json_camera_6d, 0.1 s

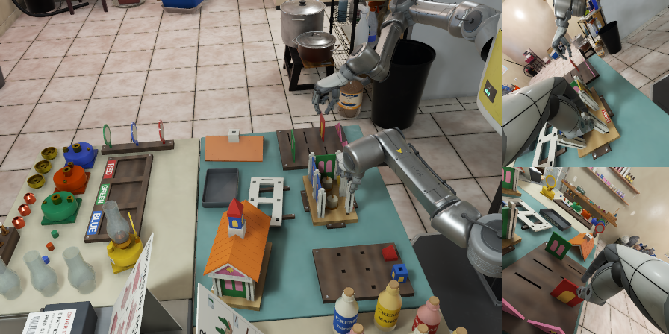R 259 -202 1604, -7 77 63, -100 -1 -9, 3, tips 16 36 134, 17 65 135, 7 47 81, -11 44 71. L 289 52 1285, 7 75 65, 8 65 -76, 4, tips 16 -36 134, 17 -65 136, 7 -49 68, -11 -47 60. Base. Camera 1008, -5 -77 -64
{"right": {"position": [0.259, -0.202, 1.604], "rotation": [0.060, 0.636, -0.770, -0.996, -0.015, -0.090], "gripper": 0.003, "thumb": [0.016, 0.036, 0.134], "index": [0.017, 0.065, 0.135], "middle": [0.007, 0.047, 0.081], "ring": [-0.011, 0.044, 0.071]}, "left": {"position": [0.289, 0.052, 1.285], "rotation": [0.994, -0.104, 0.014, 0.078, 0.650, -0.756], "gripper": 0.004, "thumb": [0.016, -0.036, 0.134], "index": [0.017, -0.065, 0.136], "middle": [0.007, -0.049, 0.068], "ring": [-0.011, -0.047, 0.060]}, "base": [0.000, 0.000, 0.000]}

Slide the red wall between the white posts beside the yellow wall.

{"right": {"position": [0.259, -0.202, 1.604], "rotation": [0.059, 0.636, -0.769, -0.996, -0.015, -0.089], "gripper": 0.003, "thumb": [0.016, 0.036, 0.134], "index": [0.016, 0.065, 0.135], "middle": [0.007, 0.047, 0.081], "ring": [-0.011, 0.043, 0.072]}, "left": {"position": [0.289, 0.053, 1.284], "rotation": [0.994, -0.104, 0.014, 0.079, 0.650, -0.756], "gripper": 0.000, "thumb": [0.018, -0.055, 0.127], "index": [0.020, -0.045, 0.128], "middle": [0.007, -0.049, 0.068], "ring": [-0.011, -0.047, 0.060]}, "base": [0.000, 0.000, 0.000]}
